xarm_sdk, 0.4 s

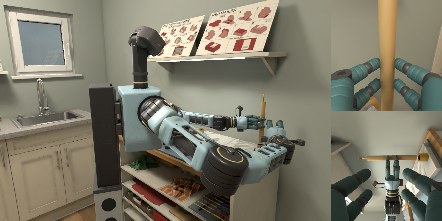R 569 -178 1090, 56 83 0, 0 0 -100, 45, tips 19 -31 131, 19 31 131, -19 31 131, -19 -31 131. L 686 35 1067, 95 -32 0, -32 -95 0, 16, tips 19 17 130, 19 -15 131, -19 -15 131, -19 17 131. Base. Camera -85 -911 1368, 25 95 -20, 96 -26 -2
right.set_servo_cartesian([569.1, -178.4, 1089.6, -90.0, 0.1, -33.7])
right.set_gripper_position(345)
right.move_thumb(18.6, -30.6, 131.3)
right.move_index(18.6, 30.9, 131.2)
right.move_middle(-18.6, 30.9, 131.2)
right.move_ring(-18.6, -30.9, 131.2)
left.set_servo_cartesian([685.7, 35.4, 1067.2, 51.6, -89.8, 109.9])
left.set_gripper_position(120)
left.move_thumb(18.6, 16.7, 130.3)
left.move_index(18.6, -15.3, 130.9)
left.move_middle(-18.6, -15.0, 130.8)
left.move_ring(-18.6, 17.0, 130.7)
base.move(0.0, 0.0, 0.0)

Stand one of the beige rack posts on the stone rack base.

right.set_servo_cartesian([569.3, -178.9, 1089.5, -90.1, 0.1, -33.7])
right.set_gripper_position(351)
right.move_thumb(18.6, -30.8, 131.3)
right.move_index(18.6, 31.1, 131.3)
right.move_middle(-18.6, 31.1, 131.3)
right.move_ring(-18.6, -31.1, 131.3)
left.set_servo_cartesian([686.6, 34.9, 1063.1, 189.5, -89.6, -28.5])
left.set_gripper_position(7)
left.move_thumb(18.6, 0.8, 124.2)
left.move_index(18.6, 7.9, 119.4)
left.move_middle(-18.6, 8.2, 119.4)
left.move_ring(-18.6, -6.8, 119.7)
base.move(0.1, -0.1, 0.0)
